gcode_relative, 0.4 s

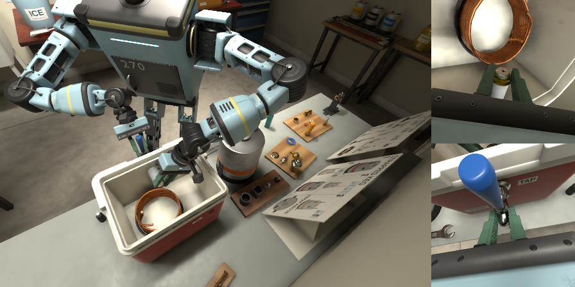R 390 77 919, 49 48 -73, 71 -71 1, 20. L 491 185 922, 32 -48 -82, 56 -60 57, 28. Base. Camera 807 392 1542, -64 -8 -76, -19 98 6

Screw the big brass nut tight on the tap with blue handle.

T1 G91 G1 X0.0 Y0.0 Z0.0 A0.0 B0.0 C0.0 S0.0
T2 G91 G1 X-0.1 Y0.0 Z0.0 A0.1 B-0.3 C0.2 S44.7
